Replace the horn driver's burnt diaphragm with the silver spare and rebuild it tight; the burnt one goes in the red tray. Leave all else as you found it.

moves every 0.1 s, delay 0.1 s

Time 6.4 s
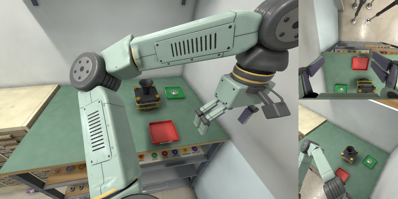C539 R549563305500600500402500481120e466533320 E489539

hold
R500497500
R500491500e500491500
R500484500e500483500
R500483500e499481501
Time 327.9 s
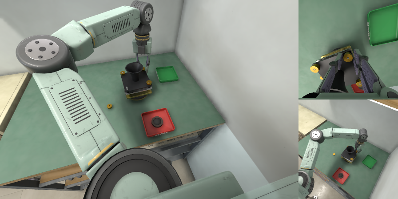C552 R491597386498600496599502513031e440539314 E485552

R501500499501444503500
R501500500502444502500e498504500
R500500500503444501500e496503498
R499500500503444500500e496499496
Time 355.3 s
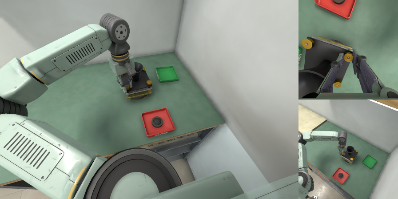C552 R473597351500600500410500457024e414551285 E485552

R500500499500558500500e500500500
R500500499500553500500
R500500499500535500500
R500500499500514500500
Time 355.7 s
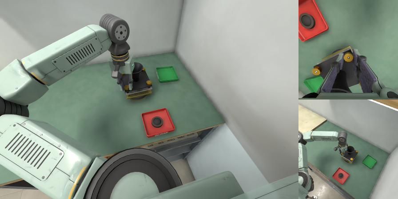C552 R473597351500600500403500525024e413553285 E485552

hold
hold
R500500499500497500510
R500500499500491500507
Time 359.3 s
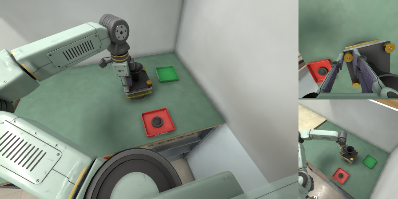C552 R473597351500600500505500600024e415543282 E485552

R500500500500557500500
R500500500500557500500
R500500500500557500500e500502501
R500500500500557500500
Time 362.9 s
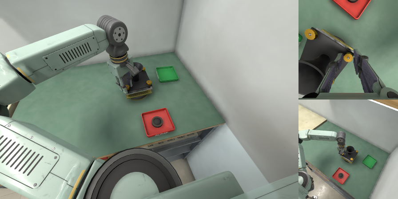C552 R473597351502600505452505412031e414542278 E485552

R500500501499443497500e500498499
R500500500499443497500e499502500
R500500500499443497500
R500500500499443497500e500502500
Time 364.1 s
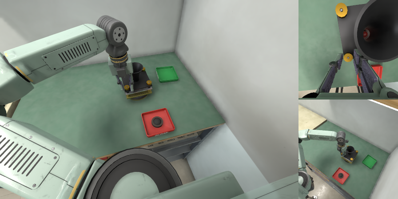C552 R473597351502600505593496536031e414542278 E485552

R500500500498443498500e499503502
R500500500497442498500
R500500500497443499500e502500505
R500499500497443500500e503497504
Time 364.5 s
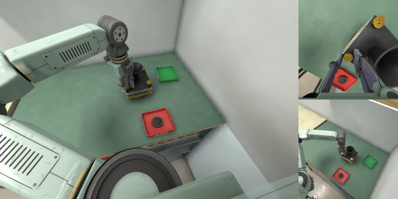C552 R473597351501600503537497593031e415541279 E485552

R500500500497444500500e502499505
R500500500498446501484e503496504
R501500500499463500500
R501501500500485500500
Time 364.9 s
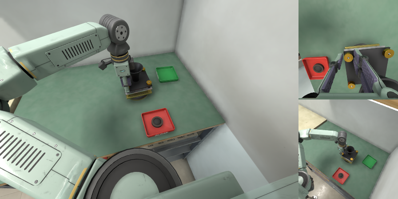C552 R473597351500600500469500595026e416540281 E485552

R500500500500517500500
R500500500500541500500
R500500500500552500500e495522507
R499500500500555500500
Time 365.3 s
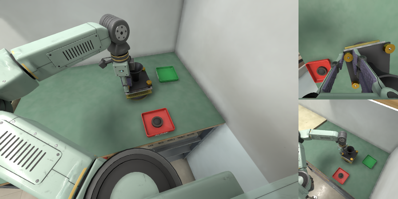C552 R473597351500600500512500599024e415545282 E485552

R499500500500555500500
R500500500500555500500
R500500500500554500500e500503502
R500500500500554500500
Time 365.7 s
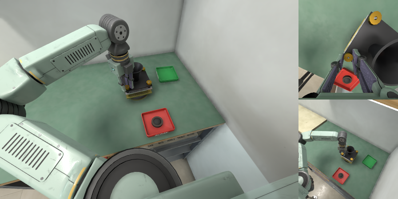C552 R473597351500600500579500561024e414551284 E485552

R500500500500555500500e500502501
R500500500500555500500e501497500
R500500500500556501500
R500500500500555501500e500499500
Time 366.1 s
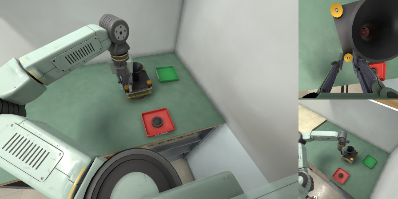C552 R473597351500600500600500497024e414551284 E485552

R500500500500554500500e500500500
R500500500500556500500
R500500500500556500500e500498499
R500500500500555500500
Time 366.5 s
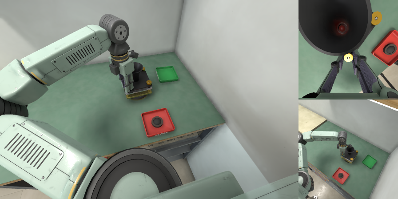C552 R473597351500600500562500421024e414552285 E485552

R500500500500555500500e500500500
R500500500500555500500e500497499
R501500500500555500500
R501500500500554500500e500500500
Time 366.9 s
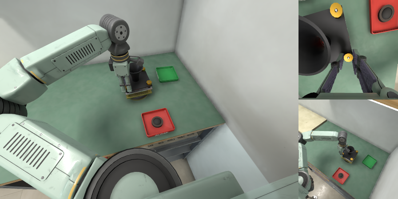C552 R473597351500600500488500401024e414552285 E485552

R501500500500555500500e500498499
R500500500501555500500
R500500500501555500500e500498498
R500500500500554500500
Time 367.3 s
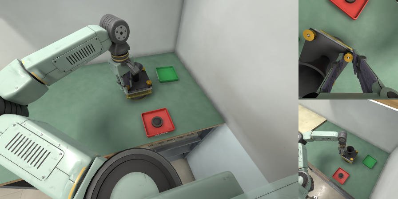C552 R473597351500600500422500437025e414552285 E485552

R500500500500556500500e500501501
R501500500500552500500e500497499
R500500500500535500500
hold
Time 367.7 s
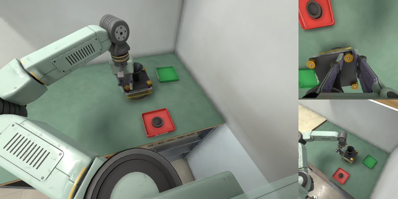C552 R473597351500600500400500496025e414551285 E485552

R500500501500503500500
hold
R500500500501503500500
R500500500501515500500
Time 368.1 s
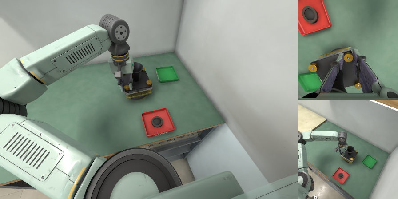C552 R473597351500600500400500503024e414551284 E485552

R500500500500526500500e500504502
R500500500500521500500
R501500500500509500500
hold
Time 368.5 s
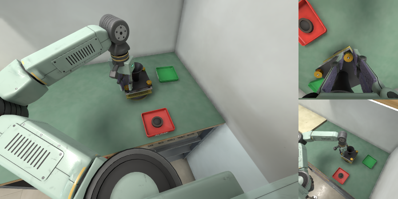C552 R473597351500600500404500527024e413552285 E485552

R500500500
R500500500500501500510
R500500500500500500509
hold
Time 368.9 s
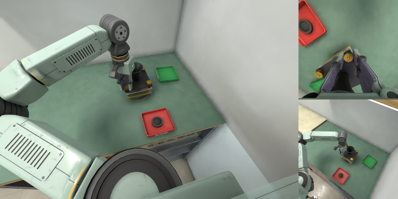C552 R473597351500600500404500527029e413552285 E485552

hold
R500499500
R500496500502501499500
R500491499504501498500
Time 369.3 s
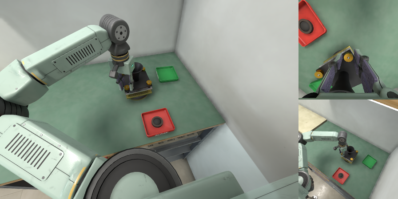C552 R473596351501600501404500528033e413552284 E485552

R499485498504500498500
R498480497503497498500
R496474496501482498500
R493472495499465498500
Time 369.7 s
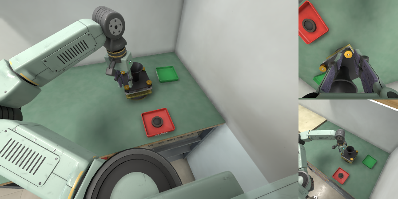C552 R472589350503600506402502519033e412550280 E485552

R489472494498452498500
R485475492497448498518
R482477491497447498500e506468476
R481478490497446499536
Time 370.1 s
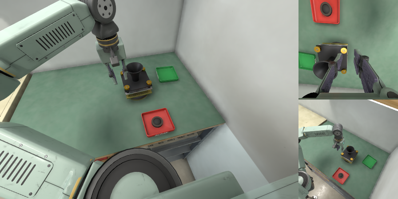C552 R467578347502600504414504450036e414537272 E485552

R481480489497446499500e504481480
R480481489498446499540e502488482
R478483488498446499536e499495484
R478486487498447500540e502491481
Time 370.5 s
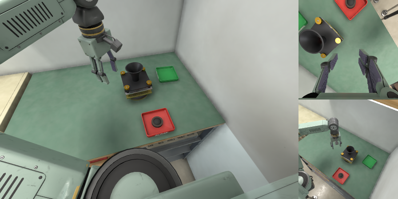C552 R459571343501600503465503406065e415532266 E485552

R481497489498450500536e499499486
R484506492498456500500e498501489
R491507496499472500500e498501493
hold
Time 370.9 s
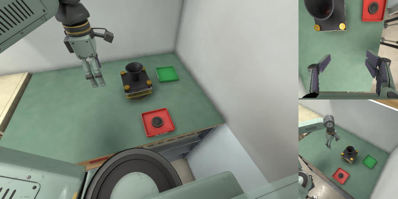C552 R452570339501600500533500406104e415531258 E485552

hold
R500500500
hold
hold
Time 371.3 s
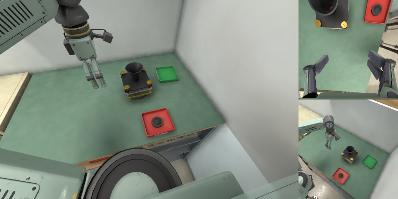C552 R452570338500600501534500406105e415530258 E485552

hold
hold
hold
hold
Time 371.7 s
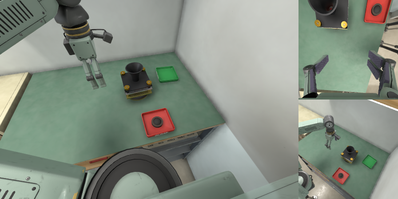C552 R452570338500600501534500406105e415530258 E485552

hold
hold
hold
hold
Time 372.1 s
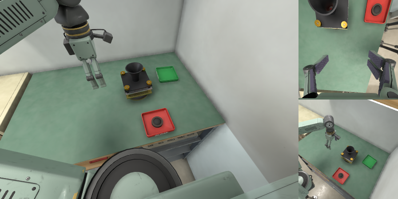C552 R452570338500600501534500406105e415530258 E485552

done
